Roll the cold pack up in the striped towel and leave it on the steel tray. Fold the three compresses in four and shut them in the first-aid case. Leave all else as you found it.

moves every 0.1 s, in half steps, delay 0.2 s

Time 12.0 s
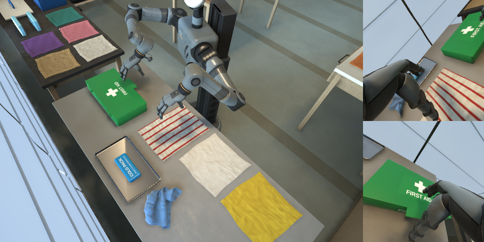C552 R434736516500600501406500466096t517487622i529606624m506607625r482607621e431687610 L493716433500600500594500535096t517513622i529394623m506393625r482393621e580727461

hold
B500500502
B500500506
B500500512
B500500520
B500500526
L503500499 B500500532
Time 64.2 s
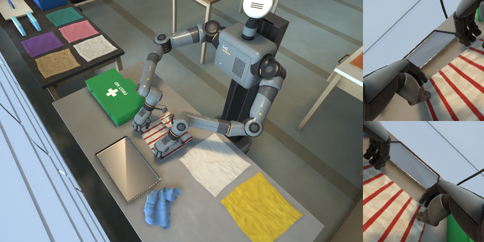C552 R455766437500600500425500434023t517527624i525567625m506567625r486567621e480696541 L482767400500600501582500557023t517473624i525434625m506433624r486434621e593727417

R497504498
L500500500
hold
hold
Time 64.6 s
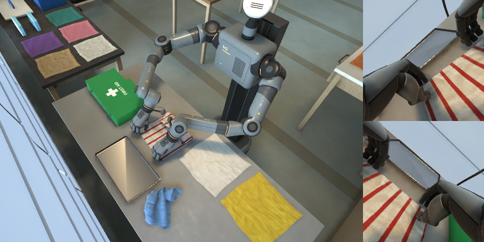C552 R453768437500600500425500434023t517527624i525567625m506567625r486567621e480697540 L481768399500600500582500557023t517473624i525434625m506433624r486434621e592727417

R502504501 L500504500
R503512502500502500500 L499512502
R503518502 L501518503498500499500
R503520502 L502520501
R503518502 L500516500
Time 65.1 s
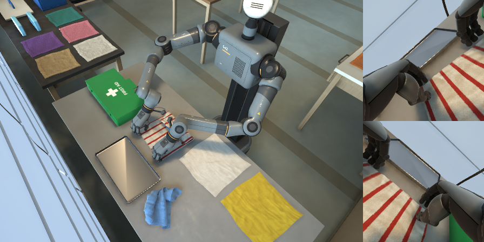C552 R454769437500600500424500435023t517527624i525567625m506567625r486567621e480698539 L481770400500600500582500557023t517473624i525434625m506433624r486434621e592728418

R502512501 L502514501500500500500
R500510500
R498512499 L500512500
Rt501499500i500500499
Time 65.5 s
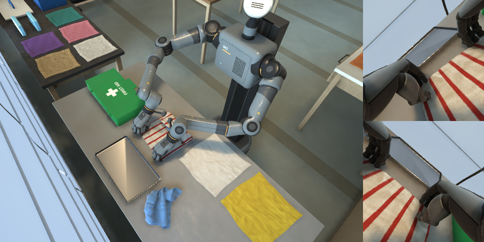C552 R454771437500600500424500435023t516528624i525567625m506567625r486567621e481699539 L481771400499600499582501557022t517473624i525434625m506434624r486434621e592728418

Rt501499500
R497510501 L500510500
Rt501498500
hold
R500508500 Li500499500
Rt501500500i500501500r500498500
Rt501504499i500499500m500499500r500495500 Lt501501500
Rt501508498i500497499m500498499
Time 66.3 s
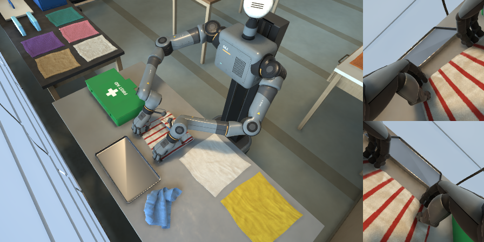C552 R454772437500600500424500435023t517527623i525567624m506566624r486567621e481699539 L481771400499600499582501557022t517473624i525433625m506434624r486434621e592728418

R500508500t501514497i499493499m500496499 Lt500495500i500505500m500505500r501506500
R501508503t501516496i499492498m500496499 L502510501
R502508504t501514496m500496499 L503510502m500505500r501506500
R502508504500502500500t501510497i500494499m500496500r500498500 L505510503t501494500i500505500m500505500r501506500
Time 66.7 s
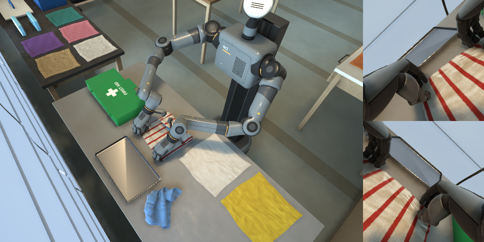C552 R455772437500600500424500435008t518538621i525562623m506563623r486562621e481699539 L481771400499600500582501557018t516471624i525436625m506437624r486438621e592728418

R502508504m500497500r500497500 Lt501494500i500505500m500505500r501506500
R502508504t500503499i500496499m500497500r500497500 L504510500t501494500i500505500m500505500r501506499
R504508505t500504499i500496499m500497500r500497500 L505510503t501493500i499506500m500505500r501506499
R504510505i500496499m500497500r500497500 L505510503t501493499i499506500m500505500r501506500
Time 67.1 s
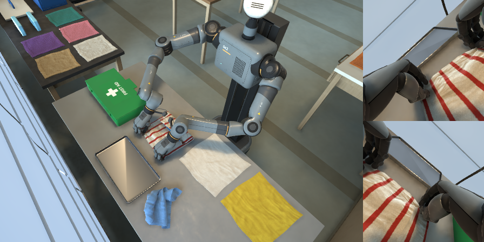C552 R455772438500600499424499435000t518546619i524557623m506559622r486560621e480699540 L482771401499600500582501557009t516467624i525441625m506443625r487445621e593728418

Rt501504499i500496499 Lt501492499i499507499m500505500
R500510504t501504499i500495499m500497500r500498500 Lt500492499i500505499m500505500r500504500
Rt501505499r500498500 L503512499i500502499m500505500
Rm500497500 Lt500494500m500504500
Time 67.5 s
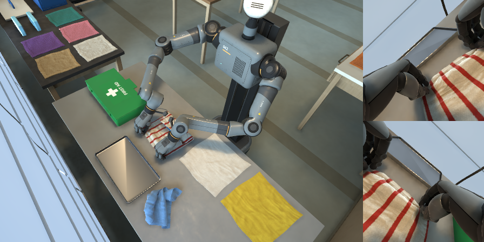C552 R456772438499600499424499435000t518547619i524556623m506557623r487556621e480699541 L483771401499600499582501557000t516459624i524446625m506449625r487451621e594729418

Rt501506498i500494498r500498500 Lt501495498i500504499m500501499
Rm500496500 Lt502487495i499510497m500503498
Rt501507497m500496499 Lt503480492i499514496m500506497
Rr500499500 Lt503479491i499514495m500507497
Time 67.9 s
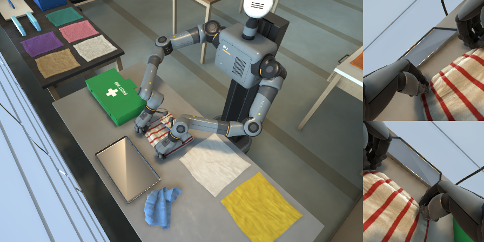C552 R456772438499600499424499435000t518547619i524556623m506556623r487555621e480699541 L483771401499600499582501557000t517457624i524447625m506450625r487452621e594729418

Ri499494498 Lt503480492
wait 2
R499504502m500496499 L503504499
R501496503 L503496502
R501480503500498500500i499493498r500499500 L506482506500500500500
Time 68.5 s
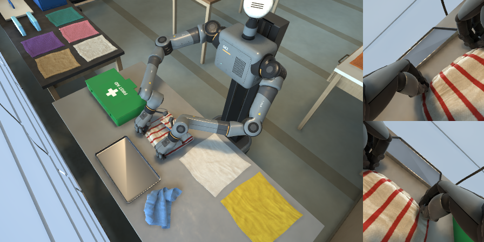C552 R456772438500600499424499435000t518547620i524555623m506556623r487554621e480699541 L483771401499600499582501557000t516456623i524449625m506451625r487452621e594729418

R505464503499498502500 L508468510499500502500
R513456505498500503500t502508497 L512460512498500503500
R515458511497500505500m500496499 L516458512497500505500
R518462513494500506500r500499500 L518462513496500507500
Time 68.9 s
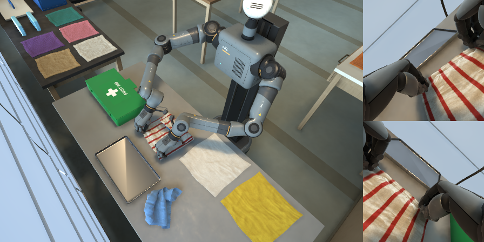C552 R457767439499600499424499435000t517547620i524556624m506555623r487553621e479695543 L484767403499600499582502557000t516456623i524448625m506451625r487452621e596729417

R519466516494500506500i499492497 L520466514494500506500t501502500i500500499m500498499r500496500
R522466518494500506500t502509497m500496498 L520468517493500508500
R523468520493500508500 L524468519495500509500m500499500
R526470522493500508500 L526472520495500509500t501491497i499507498m500502499
